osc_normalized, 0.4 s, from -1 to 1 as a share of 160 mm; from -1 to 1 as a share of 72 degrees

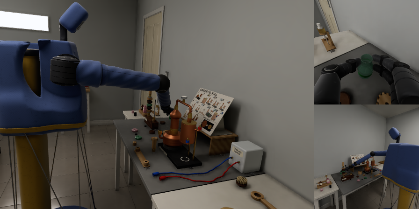R 989 458 94, 59 66 -46, 74 -67 -1, 29, tips 0 -26 176, 15 22 177, -15 28 178. Base. Camera 142 -1334 656, 35 91 -23, 94 -34 7

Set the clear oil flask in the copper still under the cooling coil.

[-0.078, -0.200, 0.132, 0.000, 0.002, -0.033, 0.81, 0.000, 0.000, 0.000, 0.000, 0.000, 0.000, 0.000, 0.000, 0.000, 0.000, 0.000, 0.000]
